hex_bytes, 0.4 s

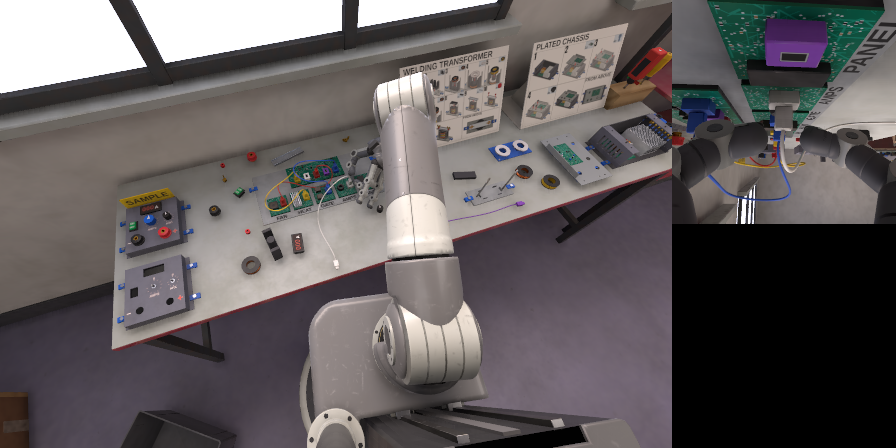R 58 806 641, -69 66 -28, 34 -3 -94, 23, tips 0 -24 158, 30 110 169, 0 22 161, -30 109 169. Base. Camera 853, 0 87 50, 100 0 0

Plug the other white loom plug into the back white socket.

6DD91B591786809792D6B80080080080086F7A680080080080088779F800800800
